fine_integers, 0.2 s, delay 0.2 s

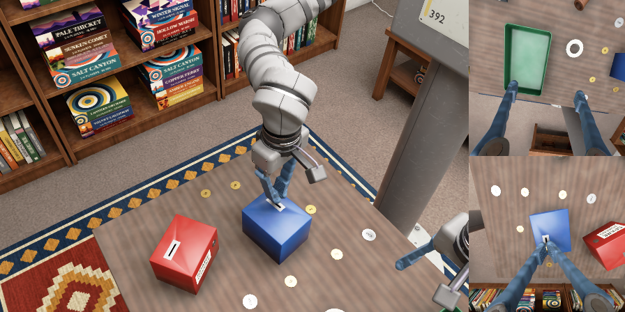R 538 5 122, 0 0 -100, 99 17 0, 0. L 464 322 159, 0 0 -100, 0 -100 0, 124. Camera 846 367 790, -33 -56 -76, -84 54 -3
53790,531,12222,20252,23981,26,45,46363,32164,15904,-31415,-17,2,12400

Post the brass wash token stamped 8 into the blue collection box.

53772,548,11405,20257,23964,30,0,46365,32171,15898,-31419,-16,7,12400
